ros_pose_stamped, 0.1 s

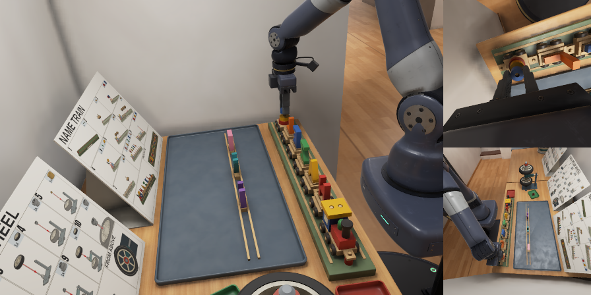R 301 -358 93, 0 -1 -100, -1 100 -1, 25. Base. Camera 518 661 601, -1 -85 -52, -99 7 -10
pose: {position: {x: 0.3006, y: -0.3579, z: 0.0934}, orientation: {x: -0.003, y: 1.000, z: -0.003, w: 0.002}}
gripper: {position: 0.0249}
base: {forward: 0.0000, left: 0.0000, turn_left: 0.000}

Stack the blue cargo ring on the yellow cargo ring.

pose: {position: {x: 0.3001, y: -0.3575, z: 0.0880}, orientation: {x: -0.003, y: 1.000, z: -0.003, w: 0.002}}
gripper: {position: 0.0160}
base: {forward: 0.0002, left: -0.0002, turn_left: 0.000}
